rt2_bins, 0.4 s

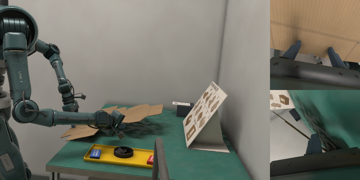R 528 -232 823, 76 53 -38, -48 6 -87, 0. L 389 81 753, 27 -20 -94, -59 -81 0, 79. Base. Camera -43 -1393 1251, 47 86 -19, 88 -46 6

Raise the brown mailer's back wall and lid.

0 156 154 122 137 123 131 255 128 128 129 128 128 128 70 128 128 128
